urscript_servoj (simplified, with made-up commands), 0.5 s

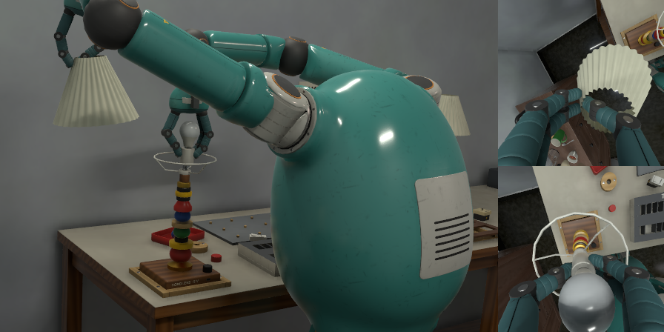R joints 117 15 -72 80 103 -92 -160, 366 150 305, 1 0 -100, -33 -94 0, 19, tips 0 -18 144, 12 18 146, -12 19 146. L joints 133 96 -86 97 -74 115 -100, 391 423 502, 13 17 -98, -61 -76 -22, 0, tips 0 8 145, 12 -6 147, -12 -6 147. Torso joints 473. Base. Camera -885 1181 601, 70 -69 -19, -69 -72 7
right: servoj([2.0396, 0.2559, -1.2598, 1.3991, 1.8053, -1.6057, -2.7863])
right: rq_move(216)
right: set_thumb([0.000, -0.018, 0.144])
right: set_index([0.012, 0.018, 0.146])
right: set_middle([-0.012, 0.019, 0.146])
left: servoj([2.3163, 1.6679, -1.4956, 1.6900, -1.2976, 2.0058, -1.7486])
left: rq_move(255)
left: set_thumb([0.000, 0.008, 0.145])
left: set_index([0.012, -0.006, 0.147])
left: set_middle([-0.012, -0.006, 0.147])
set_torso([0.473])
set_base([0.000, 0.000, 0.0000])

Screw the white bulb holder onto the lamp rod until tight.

right: servoj([2.0468, 0.2490, -1.2541, 1.3806, 1.8088, -1.6133, -2.7943])
right: rq_move(246)
right: set_thumb([0.000, 0.002, 0.135])
right: set_index([0.012, 0.002, 0.140])
right: set_middle([-0.012, -0.001, 0.138])
left: set_thumb([0.000, 0.001, 0.142])
left: set_index([0.012, -0.002, 0.144])
left: set_middle([-0.012, 0.000, 0.144])
